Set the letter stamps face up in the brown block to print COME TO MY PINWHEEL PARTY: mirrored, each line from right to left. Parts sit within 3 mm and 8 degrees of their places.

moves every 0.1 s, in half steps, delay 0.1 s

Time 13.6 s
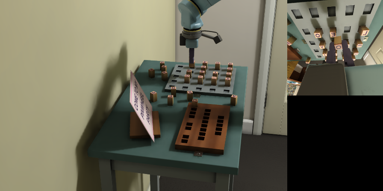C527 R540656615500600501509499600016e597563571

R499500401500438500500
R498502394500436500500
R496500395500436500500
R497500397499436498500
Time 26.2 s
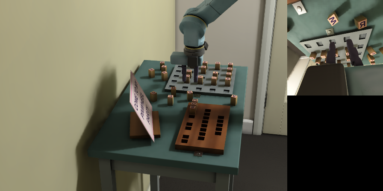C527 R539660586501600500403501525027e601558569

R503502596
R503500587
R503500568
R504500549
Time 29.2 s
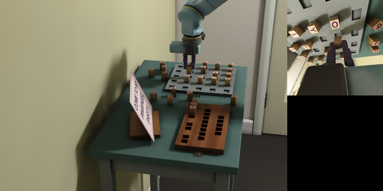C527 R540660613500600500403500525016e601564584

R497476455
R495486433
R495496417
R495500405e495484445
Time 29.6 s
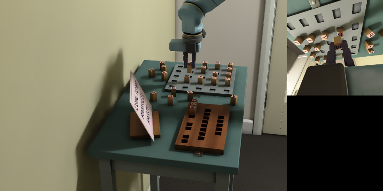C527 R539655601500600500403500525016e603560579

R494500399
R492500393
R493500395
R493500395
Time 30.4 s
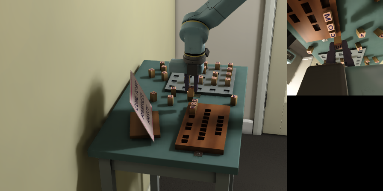C527 R536656559500600500403500525016e602555556

R494500427499500498500
R495502445
R498506462
R499508479
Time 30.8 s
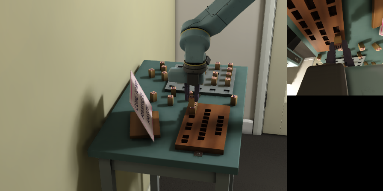C527 R535656542501600500403501525016e600556548

R499508491
R499506498
hold
hold
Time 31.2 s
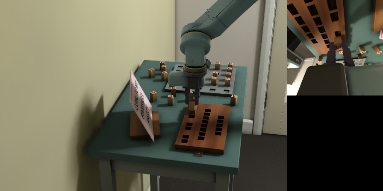C527 R535657540501600500403501525016e599557546

hold
R500516500
R500530500502500499500
R500530500
R500522500
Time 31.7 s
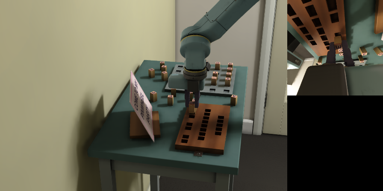C527 R535661540501600500403501525016e598558546

R500518500
R500520500
R500528500
R500536500
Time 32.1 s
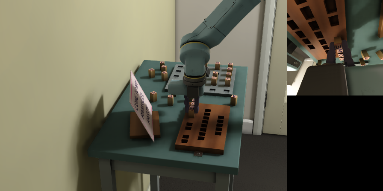C527 R534665540501600500403501525016e596560546

R500518500
R503502501
R503500501
hold
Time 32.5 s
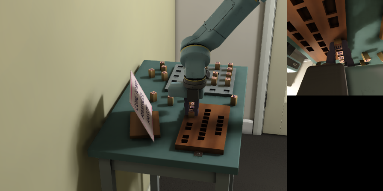C527 R534667540501600500403500525016e595561546

hold
R502500499499500498511
hold
hold
hold
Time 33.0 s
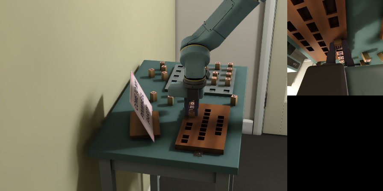C527 R534667540501600500403501525016e595561546

hold
hold
hold
hold
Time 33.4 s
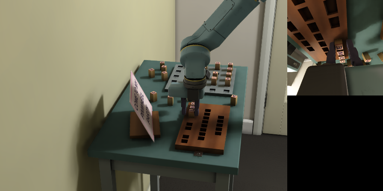C527 R535667540501600500403501525027e595561546

R501494502
R503484501
R507474503500504500500
R507470512500510500500
R513476530501522502500e521480499
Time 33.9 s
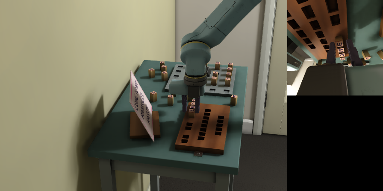C527 R535664540501600500404501526027e597559547

R520488549502536499500
R527496565500550500500
R531500584500558500500
R537498597501564502500
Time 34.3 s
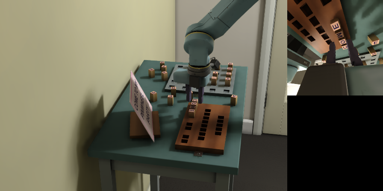C527 R539660550501600500413501550027e601556548

R536500595501564502500
R537500597502564499500
R537500597502564499500
R537502597500562500500
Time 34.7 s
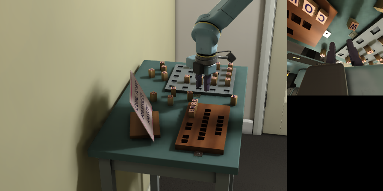C527 R548660571501600500447500585027e605553555

R537500601500564500500
R535500598500564500500
R532500588500560500500e499506522
R525502573500552500500e496506516
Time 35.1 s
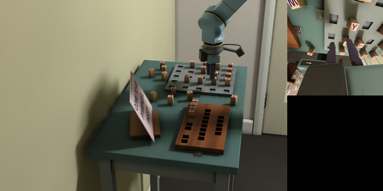C527 R555660590500600500487500599027e606552562

R519500556501540502500
R512500535503524501500
R506502518502512499500
hold
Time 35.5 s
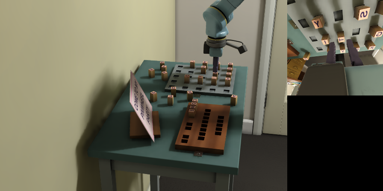C527 R560660605500600501523500597027e606553565

hold
R500500500
hold
hold
R500512500
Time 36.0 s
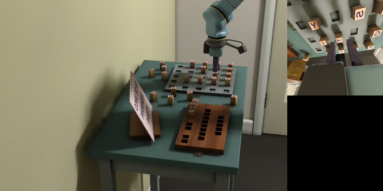C527 R560660606500600501525499597027e605554565

R500524500
R500528500
R501524502500500500484
R502514503
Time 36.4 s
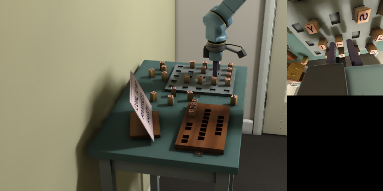C527 R560665606500600501525499597027e604555567

R500506504
hold
hold
hold
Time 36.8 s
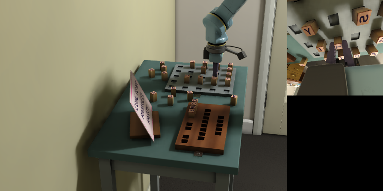C527 R561666606500600501525499597016e603556567

R500500500500500500490
hold
hold
R500486500
R499470498
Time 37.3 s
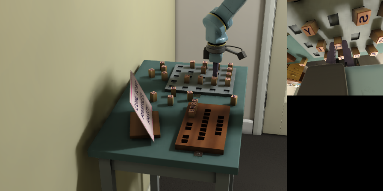C527 R561666607500600501525499597016e603556567

R499460494500502500500
R496460489500506500500
R489466474500514500500
R482474457500520500500
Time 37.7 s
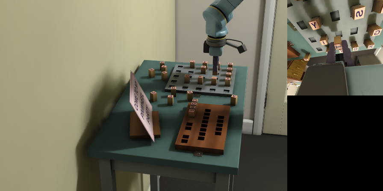C527 R560659605500600501527499596016e606553565

R473486439500528500500
R468496426500538500500
R462500413500548500500
R458500406500554500500
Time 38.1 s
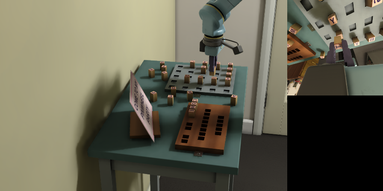C527 R555655593500600501547499589016e606552555

R457500404497558499500
R459502403497562499500e484520421
R460500405500566500500
R461500407500564500500
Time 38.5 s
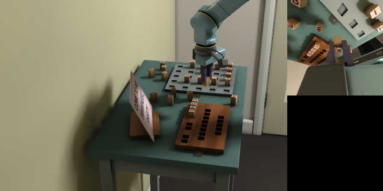C527 R546655573500600500580500560016e602555539

R459500408500564500500
R459502408500562500500
R461502407500558500500
R464500412500550500500
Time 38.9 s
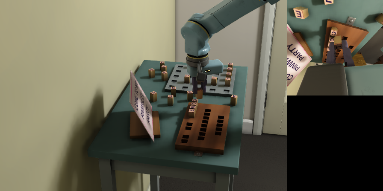C527 R537655552500600501599500517016e600561523

R469500421498542501500
R475500434498534501500
R481502453500524500500
R487506466500518500500
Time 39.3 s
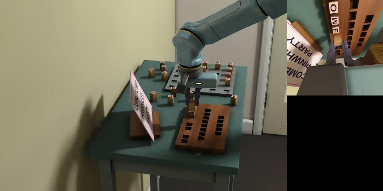C527 R530655535500600500599500484016e599567511

R493508484500510500500
R497508495
R499506498
hold
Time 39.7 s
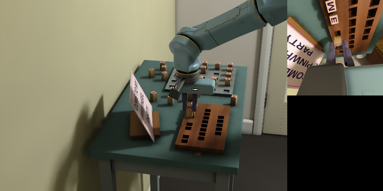C527 R528657530500600500597500475016e598570507

hold
hold
R500516500
R502530499500502500500
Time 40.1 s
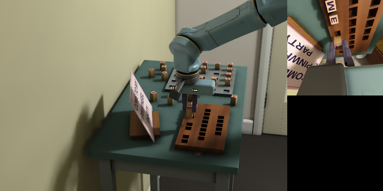C527 R528657530500600500597500476016e598570507

R500530500
R500522500
R501520502
R501520502e493514492
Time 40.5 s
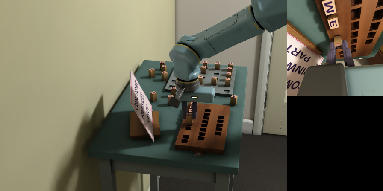C527 R528663530500600500597500475016e596573507

R500528500
R500536500
R501520502
R501502502
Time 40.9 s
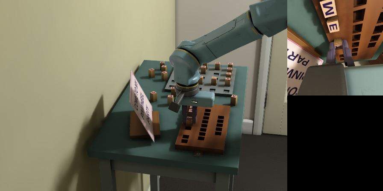C527 R528666530500600500597500475016e595575506

R501500502
hold
hold
R501500502500500500511
hold
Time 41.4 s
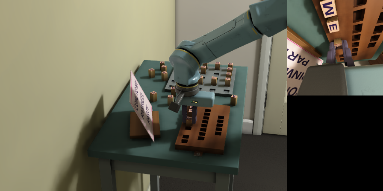C527 R528666530500600500597500475016e595575506

hold
hold
R500494504502496499500
R497484511502492499500
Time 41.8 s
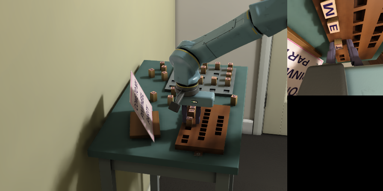C527 R528666530500600500597500475027e595575506

R498474524500486500500
R500470539500476500500
R503476556500464500500
R505488571500454500500
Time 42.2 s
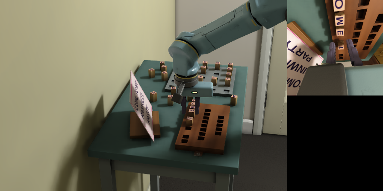C527 R528662535500600501599500486027e596572510

R506496585500446500500
R507498594500440500500
R509500602500436500500
R510502599500436500500
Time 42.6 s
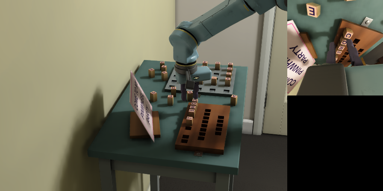C527 R529660553500600501597500526027e594567525

R509500602500434500500
R509498602500434500500
R511500601500436500500
R512500598500438500500
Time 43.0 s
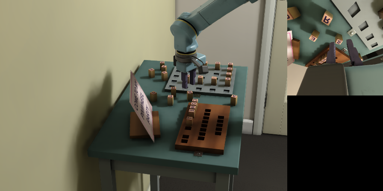C527 R531660575500600500573500568027e592564543

R509500590500442500500
R508500577500452500500e501504553
R507500559501464502500
R505500544501472502500
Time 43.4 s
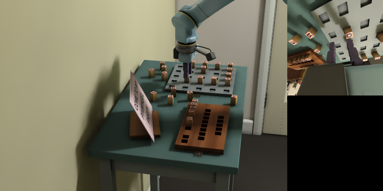C527 R534660596500600500535500593027e592565559

R504500526500482500500
R500502512
R500502504500498500500
hold
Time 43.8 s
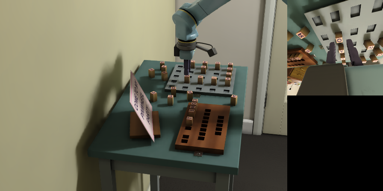C527 R534660601500600500525500597027e593565564

hold
hold
R499512498
R500524500
R500530500
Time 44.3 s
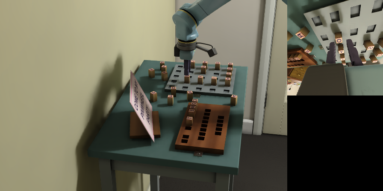C527 R534661601500600500525500597027e592566564

R501524502500500500485
R501514502
R502504503
hold
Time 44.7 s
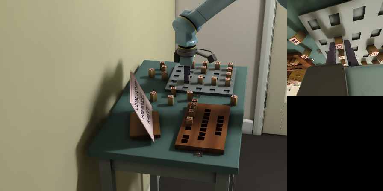C527 R534666601500600500525500597017e591568565

hold
hold
R498500501500500500490
hold
hold
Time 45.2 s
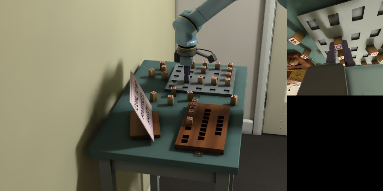C527 R535666602500600500525500597016e591568565

hold
R502486499
R502470499
R500460493500496500500
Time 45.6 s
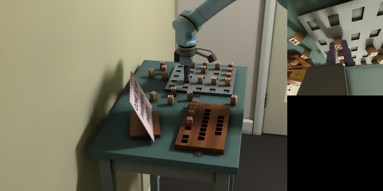C527 R535666602500600500525500597016e591568565

R497460483500492500500
R498466462500482500500
R499474443500472500500
R498488422502460499500
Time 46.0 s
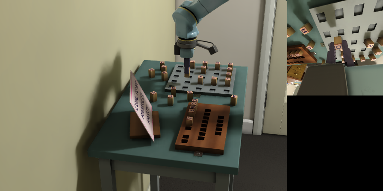C527 R534657598500600500518500598016e595563562

R496496407500450500500
R495500398500442500500
R495500398500438500500
R495502398500436500500
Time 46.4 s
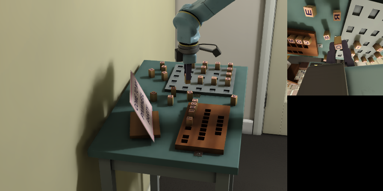C527 R534655581500600501487499599016e598559555

R496500395500436500500
R497498397500438500500
R496500400499438498500
R494500399499436498500
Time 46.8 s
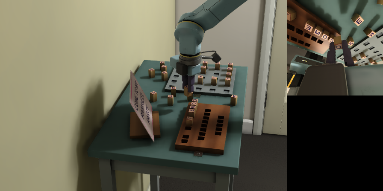C527 R533656559500600501443499582016e599557548

R495500401500438500500e497506464
R496500407498446501500e496506463
R494500415498456501500e493508469
R493502434500468500500
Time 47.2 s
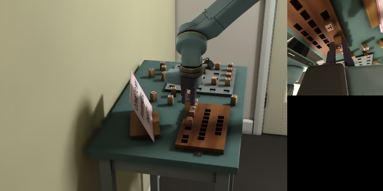C527 R531656535500600501410500543016e598558541

R497506455500478500500
R499508475500486500500
R499510491
hold
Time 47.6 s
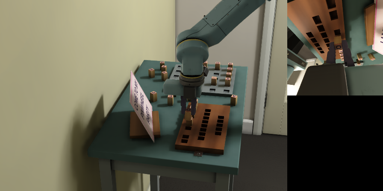C527 R530657524500600501403500525016e597560537

R500502500
hold
hold
R500516500
R500530500499500498500
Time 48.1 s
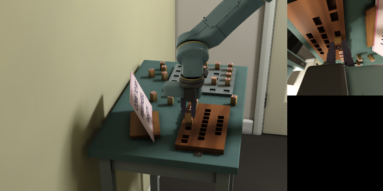C527 R530657523500600501403500525016e597560537

R500530500
R500522500
R500518500
R500520500
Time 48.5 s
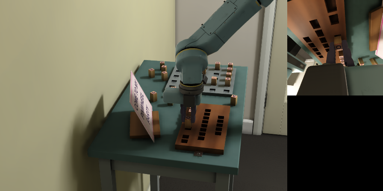C527 R530663524501600500403501525016e594563537

R500528500
R500536500
R500522500
R503502501
